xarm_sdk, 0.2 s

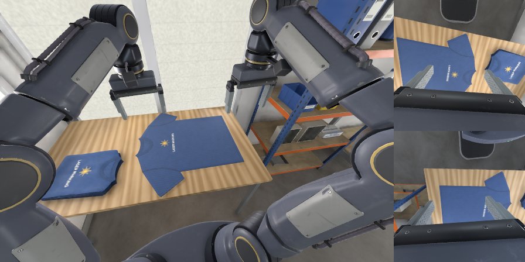R 353 -265 527, 0 0 -100, 0 100 0, 110. L 441 44 501, 0 0 -100, 0 100 0, 110. Base. Head -16 44. Camera 47 -19 768, 69 -20 -70, -28 -96 0
right.set_servo_cartesian([353.1, -265.4, 526.7, -179.8, 0.1, -180.0])
right.set_gripper_position(850)
left.set_servo_cartesian([441.2, 43.9, 501.3, -179.8, 0.1, -180.0])
left.set_gripper_position(850)
base.move(0.0, 0.0, 0.0)
head.move(-16.0, 44.3)

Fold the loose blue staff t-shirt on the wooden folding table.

right.set_servo_cartesian([356.3, -268.9, 525.4, -180.0, -0.1, -180.0])
left.set_servo_cartesian([444.3, 40.5, 500.4, -180.0, 0.0, -180.0])
base.move(38.2, -32.2, -2.5)
